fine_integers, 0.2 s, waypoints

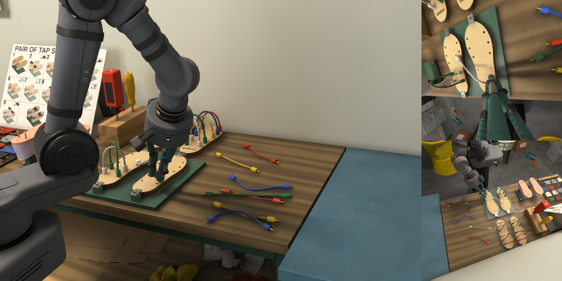R 459 -94 65, 23 40 -89, 50 -83 -24, 13. Base. Camera -461 -709 598, 82 42 -39, 43 -90 -6
45903,-9421,6453,-26807,-6730,-4745,1304,0,0,0

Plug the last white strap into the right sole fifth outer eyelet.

45953,-9334,5953,-26437,-6729,-4929,28,1,-25,0
